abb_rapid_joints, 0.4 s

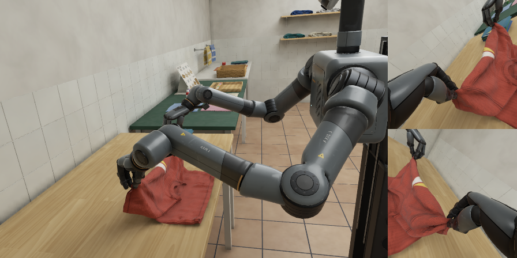R joints 32 29 -19 96 49 -61 -9, 679 -122 164, 21 19 -96, 73 62 28, 0, tips 16 41 124, 24 55 125, 6 53 125, -13 47 121. L joints 27 50 -16 95 69 -54 -16, 674 272 160, 22 -16 -96, -78 56 -27, 0, tips 15 -41 124, 24 -52 125, 6 -53 125, -13 -48 121. Torso joints 667. Base. Camera 296 971 586, 24 -91 -33, -97 -23 -7
T_ROB_R: MoveAbsJ [31.7,28.9,-18.8,96.3,48.7,-61.4,-9.1], vmax, fine, tool0;
T_ROB_R: g_MoveTo 0.0;
T_ROB_R: Set_thumb [16.1,41.4,123.6];
T_ROB_R: Set_index [24.2,55.2,124.9];
T_ROB_R: Set_middle [5.6,53.1,125.3];
T_ROB_R: Set_ring [-12.6,47.3,120.6];
T_ROB_L: MoveAbsJ [26.7,49.7,-15.7,94.7,69.3,-54.1,-16.0], vmax, fine, tool0;
T_ROB_L: g_MoveTo 0.0;
T_ROB_L: Set_thumb [14.6,-41.3,123.9];
T_ROB_L: Set_index [23.9,-52.1,125.4];
T_ROB_L: Set_middle [5.6,-52.6,125.0];
T_ROB_L: Set_ring [-12.6,-48.0,121.3];
Set_torso [667.5];
Set_base [0.0,0.0,0.0];

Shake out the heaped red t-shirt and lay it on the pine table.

T_ROB_R: MoveAbsJ [32.7,25.9,-20.0,87.8,46.7,-53.5,-11.5], vmax, fine, tool0;
T_ROB_R: Set_thumb [21.8,77.1,104.1];
T_ROB_R: Set_index [22.3,34.3,114.7];
T_ROB_R: Set_middle [5.6,40.4,118.3];
T_ROB_R: Set_ring [-12.2,48.0,120.5];
T_ROB_L: MoveAbsJ [28.9,45.0,-17.9,86.3,67.6,-48.0,-19.9], vmax, fine, tool0;
T_ROB_L: Set_thumb [22.2,-78.8,103.8];
T_ROB_L: Set_index [22.0,-28.1,113.7];
T_ROB_L: Set_middle [5.6,-40.9,118.3];
T_ROB_L: Set_ring [-12.2,-48.0,121.4];
Set_base [-0.1,0.0,0.0];
